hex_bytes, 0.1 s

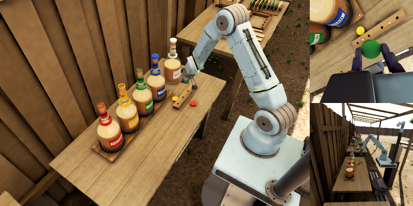R 149 849 953, -22 92 32, 82 0 57, 41. Base. Camera 1050, -2 74 67, 100 3 0

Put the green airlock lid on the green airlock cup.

89973975B8218027DA9D7800800800
